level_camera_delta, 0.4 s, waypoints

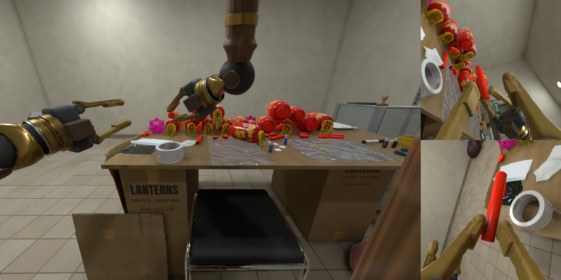R -102 60 429, -74 43 51, 51 86 1, 18. L -227 54 363, 41 -16 90, -13 -98 -12, 35. Head -46 18. Camera 241, 0 32 95, 100 -1 0

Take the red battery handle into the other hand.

R465475463504489529491 L536495545496501483499
